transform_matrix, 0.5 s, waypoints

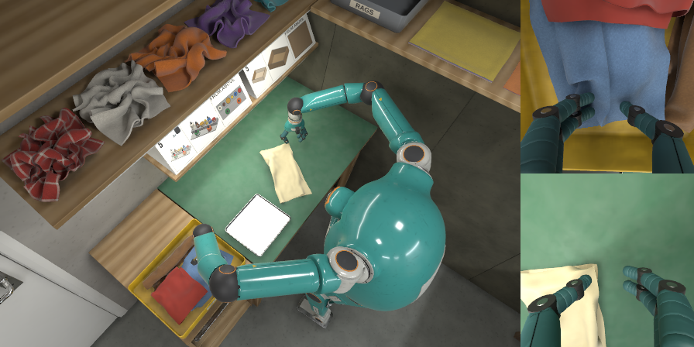R 520 -280 46, -3 -4 -100, -57 -82 5, 44, tips 0 -31 146, 12 30 146, -12 30 147. L 453 368 30, 0 -1 -100, 100 -1 0, 35, tips 0 26 145, 12 -26 146, -12 -25 147. Base. Camera 41 615 1422, 30 -41 -86, -79 -62 1
right matrix: 0.818 -0.575 -0.027 0.520 -0.575 -0.817 -0.041 -0.280 0.001 0.050 -0.999 0.046; gripper: 0.044; thumb: 0.000 -0.031 0.146; index: 0.012 0.030 0.146; middle: -0.012 0.030 0.147
left matrix: 0.012 1.000 -0.001 0.453 1.000 -0.012 -0.006 0.368 -0.006 0.000 -1.000 0.030; gripper: 0.035; thumb: 0.000 0.026 0.145; index: 0.012 -0.026 0.146; middle: -0.012 -0.025 0.147
base: 0.000 0.000 0.000

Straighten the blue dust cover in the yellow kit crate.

right matrix: 0.818 -0.575 -0.028 0.520 -0.575 -0.817 -0.041 -0.280 0.001 0.050 -0.999 0.046; gripper: 0.043; thumb: 0.000 -0.030 0.145; index: 0.012 0.029 0.146; middle: -0.012 0.030 0.146
left matrix: 0.012 1.000 0.000 0.454 1.000 -0.012 -0.006 0.368 -0.006 0.000 -1.000 0.026; middle: -0.012 -0.025 0.146
